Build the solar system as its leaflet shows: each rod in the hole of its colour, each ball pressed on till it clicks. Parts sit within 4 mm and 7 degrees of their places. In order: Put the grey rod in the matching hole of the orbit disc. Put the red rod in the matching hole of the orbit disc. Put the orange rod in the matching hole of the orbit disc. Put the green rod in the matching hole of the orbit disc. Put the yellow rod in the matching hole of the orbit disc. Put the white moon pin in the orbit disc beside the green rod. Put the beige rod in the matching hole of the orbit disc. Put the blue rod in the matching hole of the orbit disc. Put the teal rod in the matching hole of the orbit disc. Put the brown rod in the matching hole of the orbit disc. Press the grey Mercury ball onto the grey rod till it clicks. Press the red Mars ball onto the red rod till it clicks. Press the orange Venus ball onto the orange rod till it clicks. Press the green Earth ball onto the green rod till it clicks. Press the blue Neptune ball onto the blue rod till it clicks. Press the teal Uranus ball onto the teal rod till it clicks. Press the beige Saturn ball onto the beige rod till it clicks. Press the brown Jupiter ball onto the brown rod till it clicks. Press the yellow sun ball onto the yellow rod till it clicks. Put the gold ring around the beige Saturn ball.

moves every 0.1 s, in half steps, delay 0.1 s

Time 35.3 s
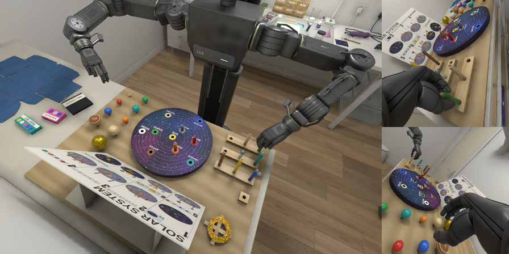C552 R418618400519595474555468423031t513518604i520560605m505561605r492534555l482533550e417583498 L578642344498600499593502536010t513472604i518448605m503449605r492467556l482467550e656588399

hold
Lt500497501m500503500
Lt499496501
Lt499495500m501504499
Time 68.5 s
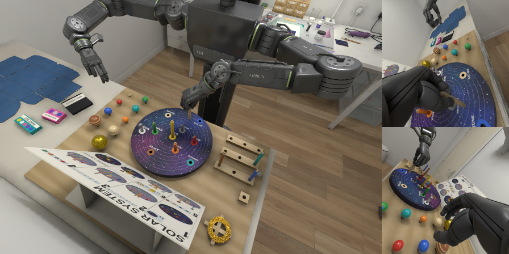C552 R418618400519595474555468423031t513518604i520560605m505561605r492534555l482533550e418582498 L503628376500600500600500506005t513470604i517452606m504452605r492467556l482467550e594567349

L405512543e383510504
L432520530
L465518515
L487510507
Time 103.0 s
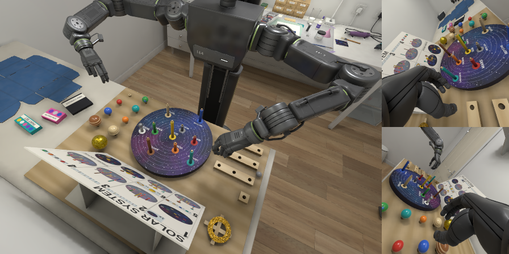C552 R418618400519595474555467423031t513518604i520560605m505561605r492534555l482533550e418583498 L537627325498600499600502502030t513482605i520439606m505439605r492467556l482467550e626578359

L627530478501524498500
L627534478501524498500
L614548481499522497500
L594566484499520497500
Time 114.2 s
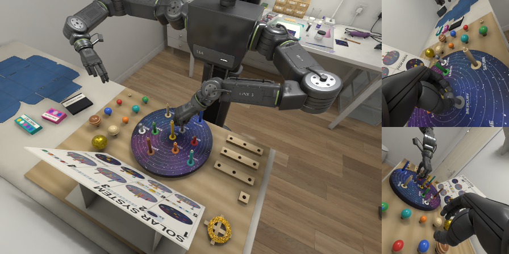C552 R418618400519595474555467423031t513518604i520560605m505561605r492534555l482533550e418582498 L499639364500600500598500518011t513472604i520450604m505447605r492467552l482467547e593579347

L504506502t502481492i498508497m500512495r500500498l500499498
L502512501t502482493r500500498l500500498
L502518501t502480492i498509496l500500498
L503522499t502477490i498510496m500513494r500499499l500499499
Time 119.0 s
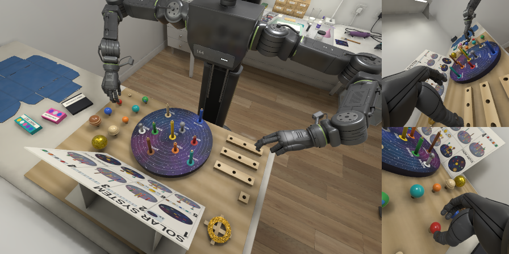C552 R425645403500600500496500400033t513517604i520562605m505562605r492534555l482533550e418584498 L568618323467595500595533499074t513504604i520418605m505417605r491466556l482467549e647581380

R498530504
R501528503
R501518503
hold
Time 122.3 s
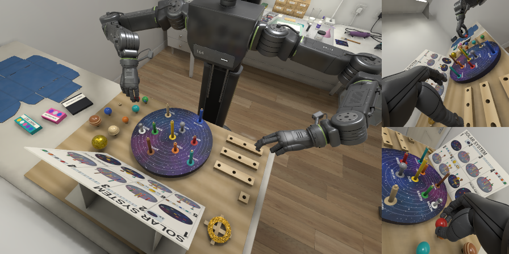C552 R455627384500600500509500400018t513525605i517556606m504555606r492534555l482533550e415598473 L568618323468595500595532500074t513504604i520418605m505417605r491466556l482467549e647581380

R610476436500486500500e511466370
R609476435500486500500e523456370
R609476435498486499500e532442374
R609476435498486499500e540432381
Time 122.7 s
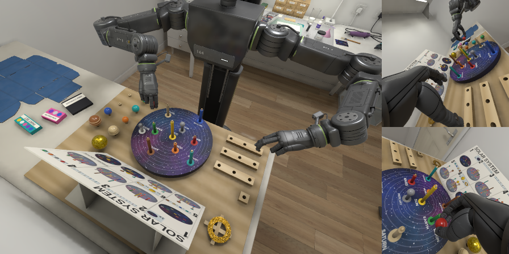C552 R474622372500600501517501401018t513525605i517556606m504555606r492534555l482533550e417594450 L568618323467595500595533500074t513504604i520418605m505417605r491466556l482467549e647581380

R608476437498486499500e548424387
R608474437498486499500e559438391
R608476437498486499500e570464397
R606486436498486499500e574486406
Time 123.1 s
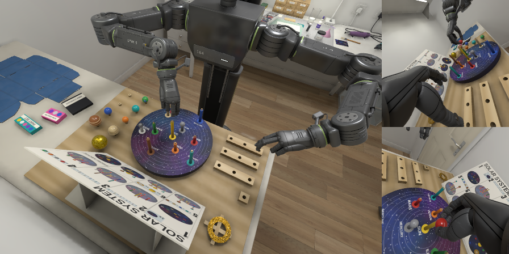C552 R493618361499600501525501403018t513525605i517556606m504555606r492534555l482533550e425582430 L568618323467595500595533500074t513504604i520418605m505417605r491466556l482467549e647582380

R600502439499488497500e577502414
R579536453497490496500e565520437
R552566469
R525580486496496498500
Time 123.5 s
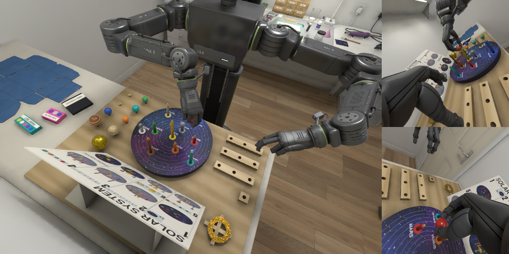C552 R510621350499600501532501405018t513525605i517556606m504555606r492534555l482533550e438581414 L568618323467595500595533500074t513504604i520418605m505417605r491466556l482467549e647581380

R508574497
R501550503
hold
hold
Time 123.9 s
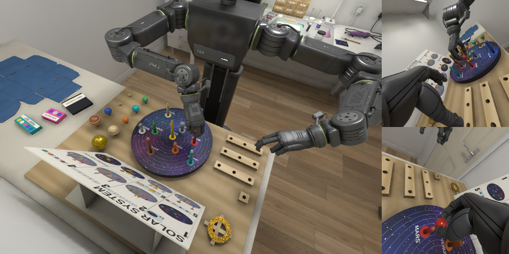C552 R512632349499600500533500406018t513525605i517556606m504555606r492534555l482533550e440588412 L568618323467595500595533499074t513504604i520418605m505417605r491466556l482467549e647581380

hold
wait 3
R496498503
hold
R496498503
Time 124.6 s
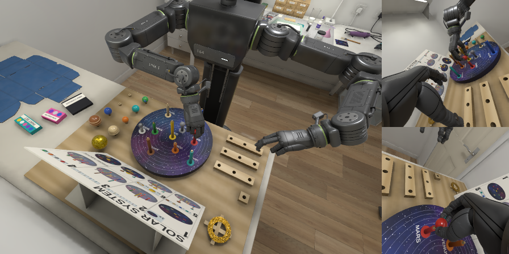C552 R512633349500600500533500406018t513525605i517556606m504555606r492534555l482533550e440589413 L568618323467595500595533500074t513504604i520418605m505417605r491466556l482467549e647581380

hold
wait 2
R500506504
R500514504
R500516504
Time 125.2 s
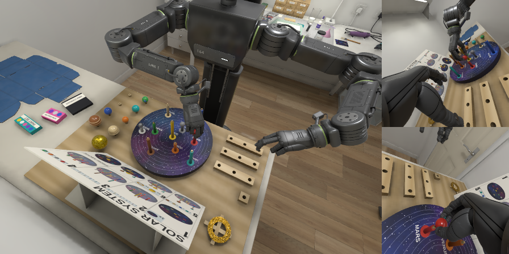C552 R511633349500600500533500406018t513525605i517556606m504555606r492534555l482533550e440589413 L568618323467595500595533500074t513504604i520418605m505417605r491466556l482467549e647581380

R500514504
R500512504
R499510502
R499506502
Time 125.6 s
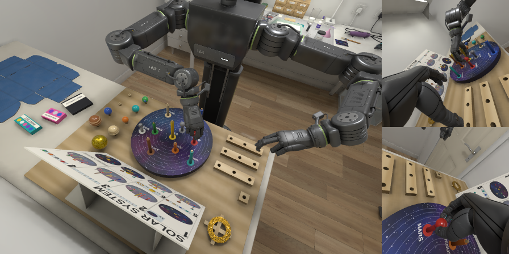C552 R512636349500600500533500406018t513525605i517556606m504555606r492534555l482533550e440590413 L568618323467595500595533500074t513504604i520418605m505417605r491466556l482467549e647581380

hold
hold
hold
hold
Rt500511497i502492498m501494498r500500499l500500499
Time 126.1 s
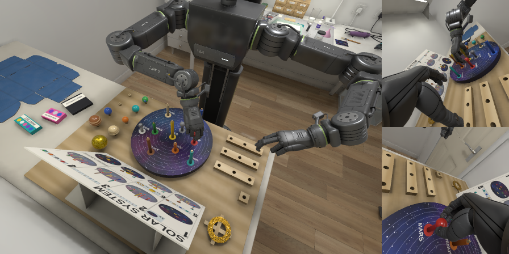C552 R512636349500600500533500406018t513525605i517556606m504555606r492534555l482533550e440591413 L568618323467595500595533500074t513504604i520418605m505417605r491466556l482467549e647581380

Rt502522492i501487496m501489495r500500497l500500498
R498502504t503531486i499483494m501484492l501500498
Ri498485494l501500498
R498504504r500500498l501501498
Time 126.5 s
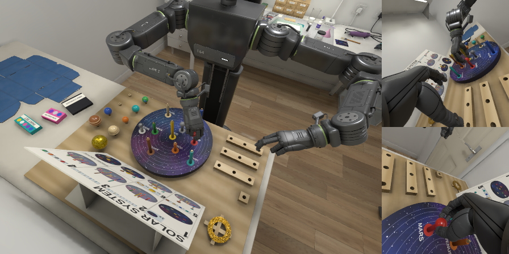C552 R512637349500600500533500406015t513526605i520553606m506554606r492534553l482533548e440591413 L568618323467595500595533499074t513504604i520418605m505417605r491466556l482467549e647581380

R499510502r500500498
R499516502t504530486r500500498l500500498
R501522503
R498524504t504529487i497487495m498485493r500500498l500500498
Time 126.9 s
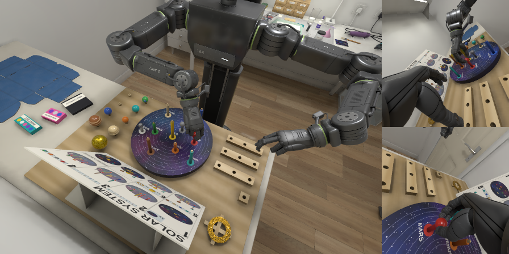C552 R512637349500600499533499406015t513526605i521553605m506554605r492534551l482533546e440591413 L568618323467595500595533499074t513504604i520418605m505417605r491466556l482467549e647581380

R498522504
Rt503530487i497485495r500501498l500501498
hold
hold
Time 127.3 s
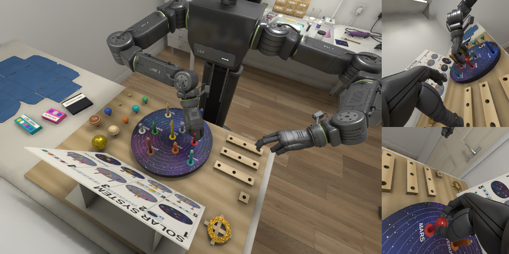C552 R512637349500600499533499406015t513526604i520553605m505554605r492534549l482534544e440592413 L568618323467594500594533499074t513504604i520418605m505417605r491466556l482467549e647581380

R496508503
R496500503t503530486r499501499l500501499
R496498503
R498500504
hold
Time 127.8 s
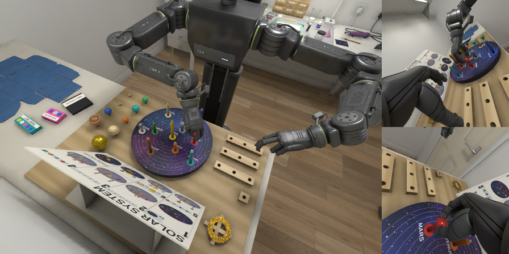C552 R512637349500600500533500406015t513526604i520553605m505554605r491535547l482535543e440592413 L568618323467595501595533500074t513504604i520418605m505417605r491466556l482467549e647581380

hold
Rt502516495i499492498m500492497
Rt501500500i500499500m500499500
Rt500499500i500501500m500501500
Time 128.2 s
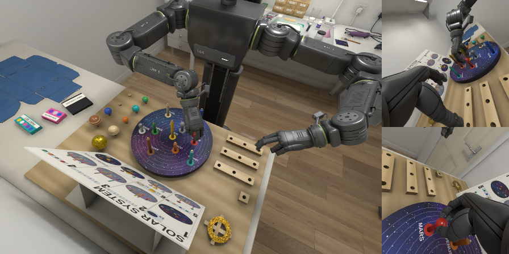C552 R512637349500600500533500406015t513526604i520553606m505555605r491535547l482535543e440592413 L568618323467595500595533499074t513504604i520418605m505417605r491466556l482467549e647581380

Rt500499500i500502500m500502500
Rt500499500i500502500m500502500
Rt500498500i500503500m500503500
Rt500491499i499508499m500508499r500500501l500499503
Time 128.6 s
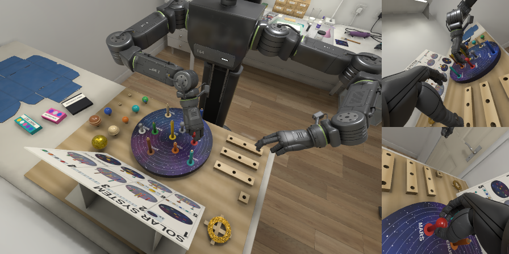C552 R511637349500600500533500406020t513523605i520556606m505557606r491535547l482535543e440592413 L568618323467595500595533500074t513504604i520418605m505417605r491466556l482467549e647581380

Rt500491499i500508499m500509499r500499505
Rt500494500m500505500l501498505
Ri500502500m501500500r500499503l500500503
Rr500500502l500500503
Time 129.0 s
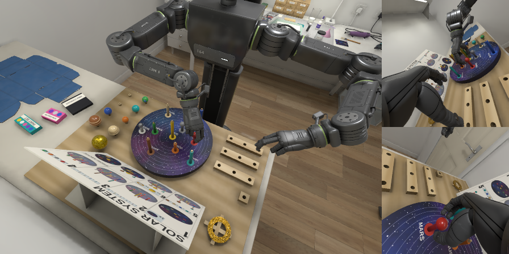C552 R511637349500600500533500406037t513515604i520564605m505565605r491534551l482534546e440592413 L568618323467595500595533499074t513504604i520418605m505417605r491466556l482467549e647581380

Rm500499500r500500502
R499484502
R499462502r500500502e501470494
R498430504l501500501e498454495
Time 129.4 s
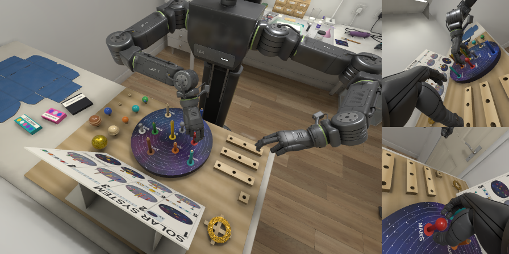C552 R511636349500600500533500406037t513515605i520564605m505564605r491534554l481534549e440591413 L568618323467595500595533500074t513504604i520418605m505417605r491466556l482467549e647581380

R495402504
R476396512500502500500
R442416524l500499501
R409450536500504500500
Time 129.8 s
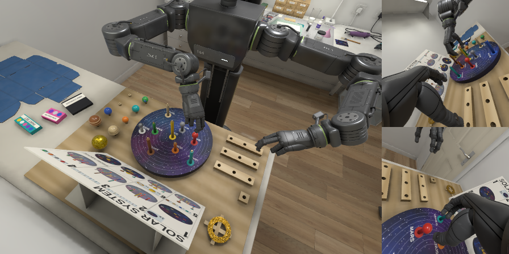C552 R509621350500600500533500405036t513515605i520564605m505564605r491534555l482534550e439583413 L568618323467594500594533500074t513504604i520418605m505417605r491466556l482467549e647581380

R387484543502506501500
R378506547502506501500
R378516547502506501500e434506596
R378518547500506500500
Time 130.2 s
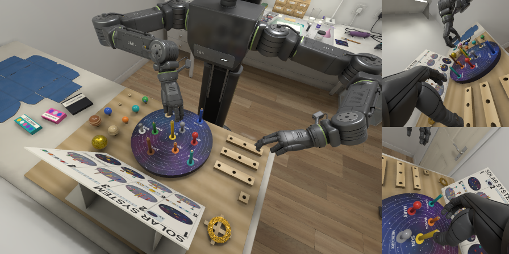C552 R490617357500600500530500405036t513515605i520564605m505564605r491534555l482533550e427581426 L568618323467594500594533499074t513504604i520418605m505417605r491466556l482467549e647581380

R377520549501506498500
R376520548503506499500
R376520548502508501500
R377518546
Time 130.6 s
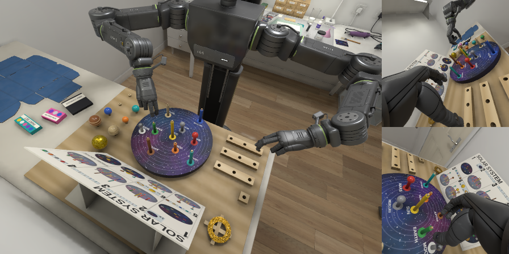C552 R469621365501600500526500403036t513515605i520564605m505564605r491534555l482533550e417583445 L568618323467594500594533500074t513504604i520418605m505417605r491466556l482467549e647581380

R378518547500506500500
R381524546500506500500
R389538544502506501500e491506581
R409558536502506501500e497508557
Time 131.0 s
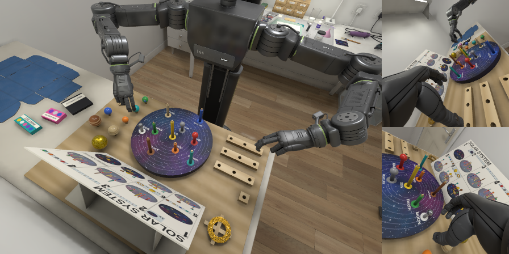C552 R448625372501600500523500403036t513515605i520564605m505564605r491534555l482533550e413585462 L568618323467594500594533499074t513504604i520418605m505417605r491466556l482467549e647581380

R440582525e500518534
R468590515e502522514
R486584506
R495562504
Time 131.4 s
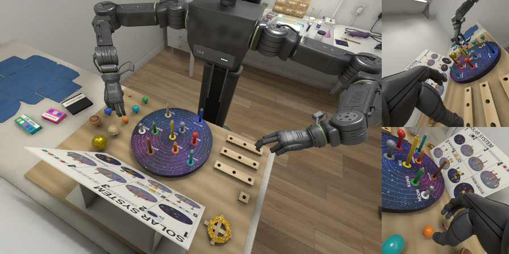C552 R438638376501600501521501402036t513515605i520564605m505564605r491534555l482533550e413587470 L568618323467595500595533500074t513504604i520418605m505417605r491466556l482467549e647581380

R501534503
hold
hold
hold
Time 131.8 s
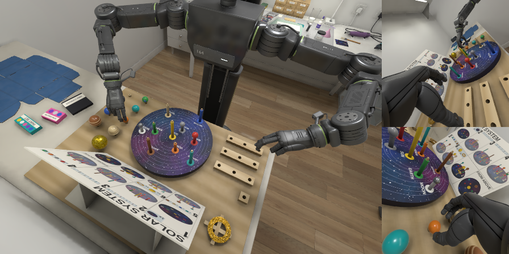C552 R437645376500600501520501402036t513515605i520564605m505564605r491534555l482533550e413589470 L568618323467595500595533499074t513504604i520418605m505417605r491466556l482467549e647581380

hold
hold
hold
R502498501
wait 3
R499514502
R499526502
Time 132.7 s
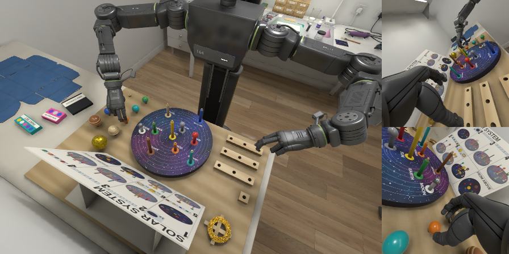C552 R438644376500600501520501402036t513515605i520564605m505564605r491534555l482533550e413589470 L568618323467595500595533500074t513504604i520418605m505417605r491466556l482467549e647581380

R501534503
R501528503
R501518503
hold
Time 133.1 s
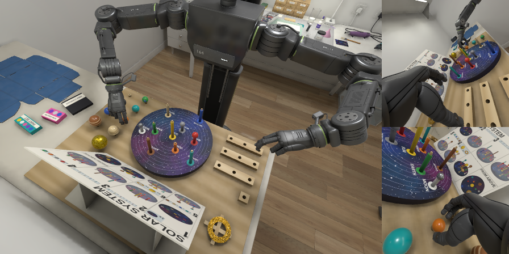C552 R437649376500600501521501402036t513515605i520564605m505564605r491534555l482533550e413591470 L568618323467595500595533500074t513504604i520418605m505417605r491466556l482467549e647581380

hold
hold
Rt501507500i498497501m498496501
Rt501509500m498497501
Rm499496501
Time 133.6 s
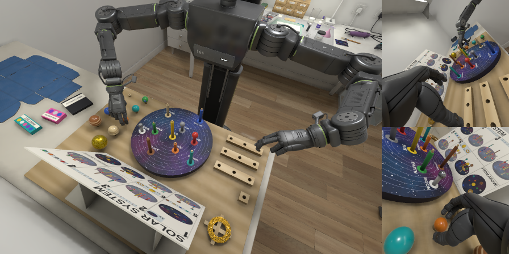C552 R437650376500600501521501402035t513516605i519563605m505563605r491534555l482533550e413592469 L568618323467595500595533500074t513504604i520418605m505417605r491466556l482467549e647581380

Ri500495500m500495500
Rt500503499i500495499m500495499
Rt500504499i500495499m500495499
Rt500506499i499496499
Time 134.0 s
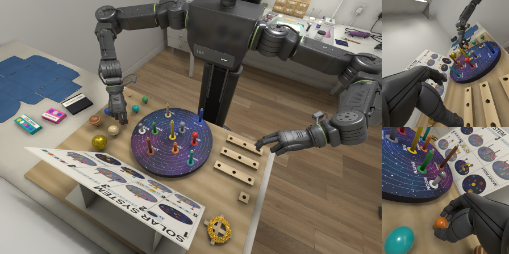C552 R437650376500600501520501402023t514523605i518558606m503557606r491534555l482533550e413592469 L568618323467595500595533499074t513504604i520418605m505417605r491466556l482467549e647581380

Rt500508499m500495499
Rt500509498i499497500m500494498
Ri500497500
Rt499508498m501494497
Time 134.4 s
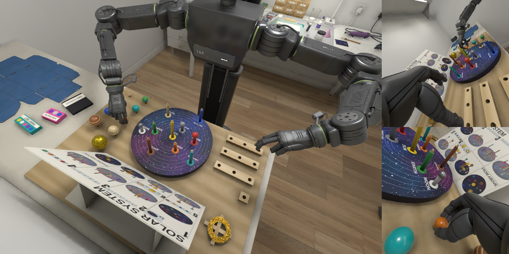C552 R437650376500600501521501402021t514523605i517557606m503556606r491534555l482533550e413592469 L568618323467595500595533499074t513504604i520418605m505417605r491466556l482467549e647581380

Ri501496499
Ri501495499
R501498503
R501484503
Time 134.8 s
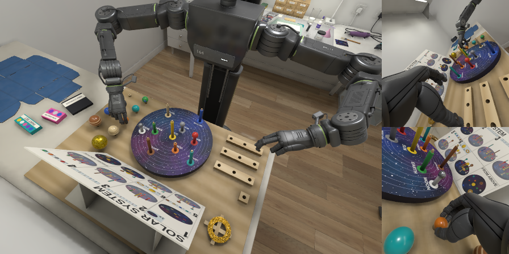C552 R437650376500600501520501402020t513523605i518556606m504555605r491534555l482533550e413592469 L568618323467595500595533500074t513504604i520418605m505417605r491466556l482467549e647581380

R499464502
R500434500
R504412500
R523402487
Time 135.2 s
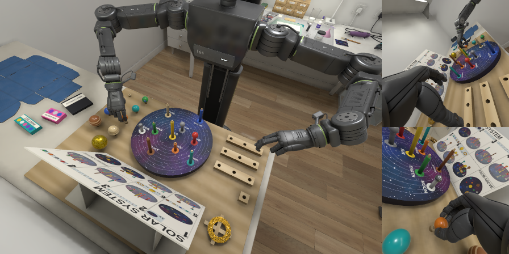C552 R437645376500600501520501402020t513523605i519556606m504555605r491534555l482533550e413590470 L568618323467595500595533499074t513504604i520418605m505417605r491466556l482467549e647581380

R546408472500498500500
R574436453500496500500e504480428
R592464440500494500500
R603484432500494500500
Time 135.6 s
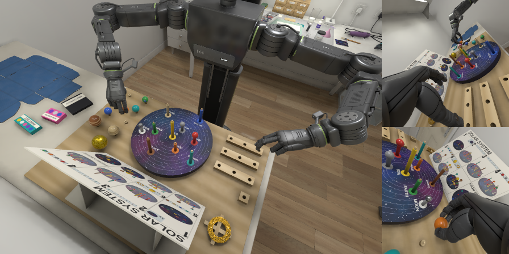C552 R444630372500600500521500402020t513523605i519556606m504555605r491534555l482533550e413586465 L568618323467595500595533499074t513504604i520418605m505417605r491466556l482467549e647581380

R608492432498492499500
R609496433
R609496433498494499500
R608496432498494499500e550502391
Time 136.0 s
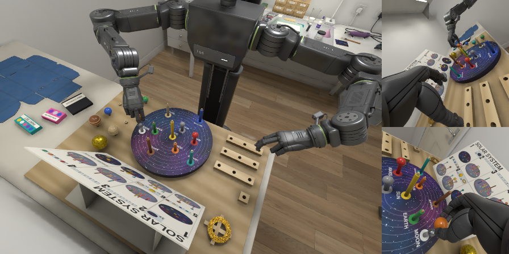C552 R462628360500600501525501403020t513523605i519556606m504555605r491534555l482533550e417586446 L568618323467595500595533500074t513504604i520418605m505417605r491466556l482467549e647581380

R606496431497492501500e558500393
R606496431e565498398
R601498436497494501500e566500408
R582508451e558504429
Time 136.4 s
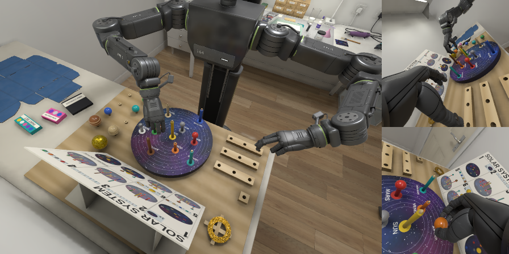C552 R481627347500600501529501404020t513523605i519556606m504555605r491534555l482533550e426586427 L568618323467595500595533499074t513504604i520418605m505417605r491466556l482467549e647581380

R556518466498496499500
R529518484
hold
hold
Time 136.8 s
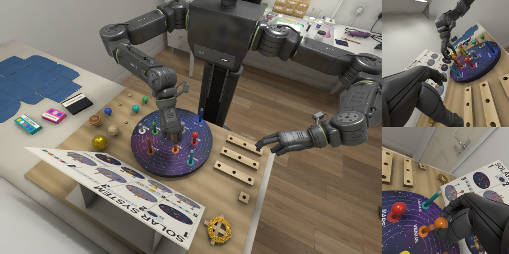C552 R493630339500600501531501405020t513523605i519556606m504555605r491534555l482533550e435587417 L568618323467595500595533500074t513504604i520418605m505417605r491466556l482467549e647581380

hold
hold
R496506503
R496512503
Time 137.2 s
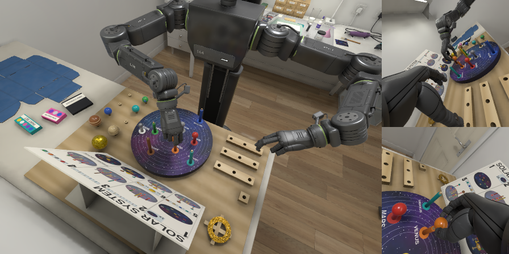C552 R493630339500600500532500405020t513523605i519556606m504555605r491534555l482533550e435588417 L568618323467595500595533500074t513504604i520418605m505417605r491466556l482467549e647581380

R496516503
R498514504
R498512504
R498510504
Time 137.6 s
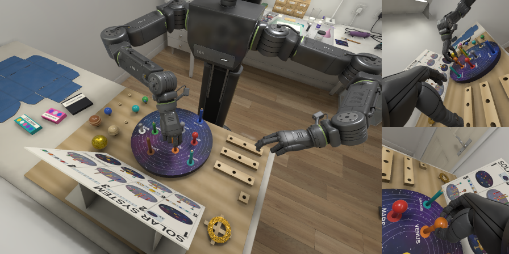C552 R493633339500600500532500405020t513523605i519556606m504555605r491534555l482533550e435589418 L568618323467595500595533500074t513504604i520418605m505417605r491466556l482467549e647581380

hold
hold
R501500503
hold
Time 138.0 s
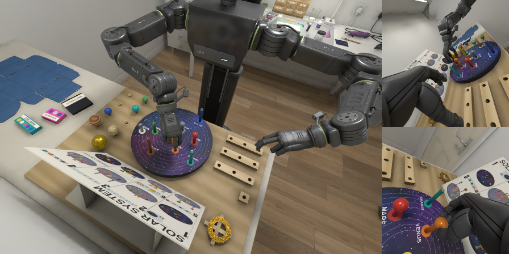C552 R493634339500600500532500405020t513523605i519556606m504555605r491534555l482533550e435590418 L568618323467595500595533500074t513504604i520418605m505417605r491466556l482467549e647581380

hold
hold
Ri501495499m501498499l500500499
R498500504t501519494i500490497m501492497r500500498l501500498
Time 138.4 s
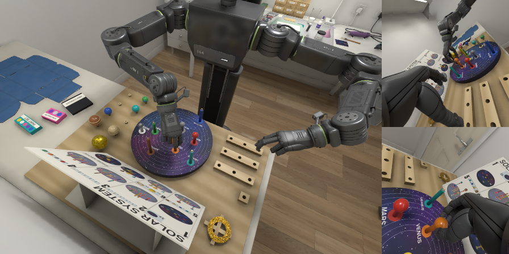C552 R493634339500600500532500405020t513523605i519556606m504555605r491534555l482533550e435590418 L568618323467595500595533500074t513504604i520418605m505417605r491466556l482467549e647581380

Rt503529488i499485495m501487495
Rt504530487i498485495m500486494r500500498l501500498
R499502502m499485493r500500498l501500498
R499508502i497485495r500500498
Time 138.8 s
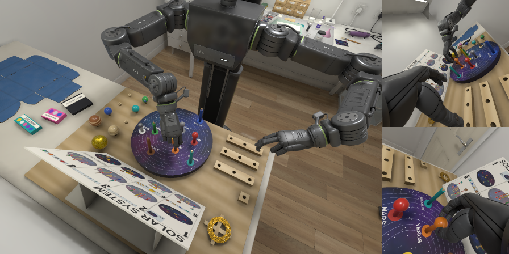C552 R493634339500600500532500405018t513525604i521555605m505556605r491534553l482533548e435590418 L568618323467595500595533499074t513504604i520418605m505417605r491466556l482467549e647581380

R499514502r500500498l500500498
R498520504r500500498l500500498
R498522504
R499522502r500500498l500501498
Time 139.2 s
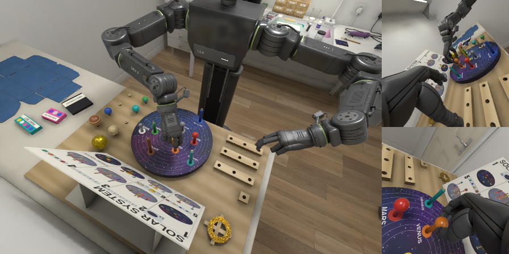C552 R493635339500600499532499405018t513525604i520555606m504555605r492534551l482533546e435590418 L568618324467594500594533499074t513504604i520418605m505417605r491466556l482467549e647581380

R497520501t503529487m501486494r500501498
hold
hold
Rr500501498l500501499
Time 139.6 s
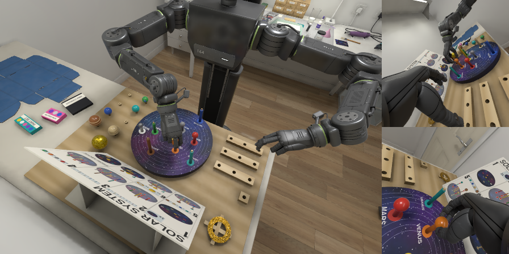C552 R493635339500600499532499405018t513525604i520555606m505556605r492535549l482534544e435591418 L568618323467594500594533499074t513504604i520418605m505417605r491466556l482467549e647581380

R498518504
R498508504
R498500504
R496498503
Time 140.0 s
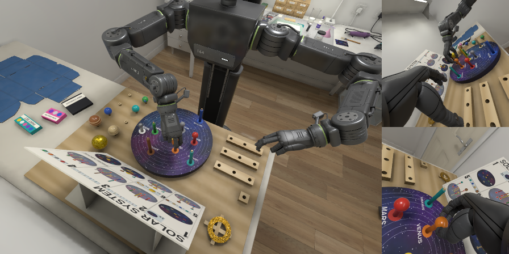C552 R493635339500600499531499405018t513525604i520555606m505556605r492536547l482535543e435591418 L568618323467595500595533499074t513504604i520418605m505417605r491466556l482467549e647581380

hold
hold
R500500504
hold
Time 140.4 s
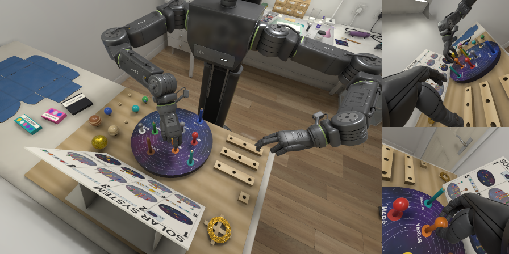C552 R493635339500600500531500405018t512525604i520555606m505556605r492536547l482535543e435590418 L568618323467595500595533500074t513504604i520418605m505417605r491466556l482467549e647581380

Rt503522492i499488496m500489496
Rt501508498i500496499m500496499
Rt500499500i500501500m500501500
R499500502t500499500i499501500
